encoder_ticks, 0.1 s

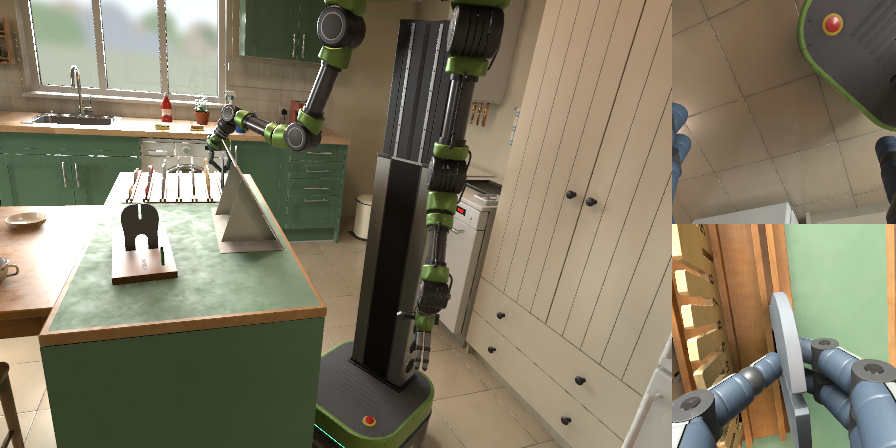R joints 82 13 88 19 -72 124, 160 -742 989, -22 -11 -97, -84 52 13, 0, tips 0 -8 144, 12 9 147, -12 9 146. L joints 35 -9 40 0 -66 0, 145 266 629, 8 6 -100, -82 -56 -10, 126, tips 0 75 145, 12 -74 147, -12 -74 147. Torso joints 803. Base. Camera 1197 732 1427, -73 -59 -34, -65 75 9
2976,2194,3050,2264,1228,3459,0,0,-8,144,12,9,147,-12,9,146,2447,1950,2504,2044,1297,2043,126,0,75,145,12,-74,147,-12,-74,147,803,0,0,2048

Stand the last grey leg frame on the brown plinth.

2975,2196,3068,2261,1210,3467,0,0,15,131,12,-11,136,-12,-10,137,2447,1950,2504,2044,1298,2043,126,0,75,145,12,-74,147,-12,-74,147,803,0,0,2048
